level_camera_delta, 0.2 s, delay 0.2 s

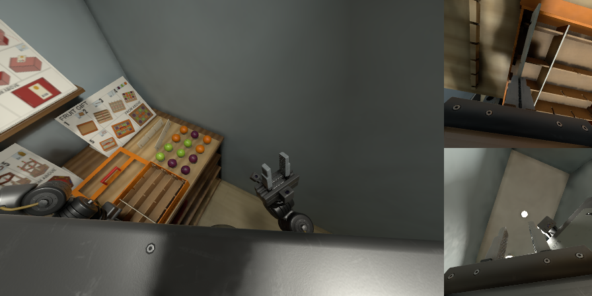R 122 302 159, -29 -94 19, -84 15 -51, 40. L -422 671 79, 1 100 -1, 46 1 89, 2. Base. Camera 784, 0 83 56, 100 0 0

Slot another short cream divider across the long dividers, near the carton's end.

R499500500 L501546499501500500498
